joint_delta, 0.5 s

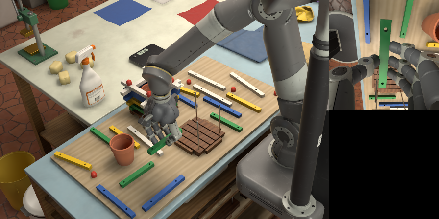R joints 2 10 31 125 -21 53 20, 433 186 191, 3 1 -100, 100 -1 3, 12, tips 0 -19 174, 30 16 178, 0 16 178, -30 16 178. Torso joints 745. Base. Camera -416 905 1244, 58 -50 -64, -70 -71 -9

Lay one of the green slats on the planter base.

R628402413560564518236488t500521490i500488495m500488495r500488495 B500500500
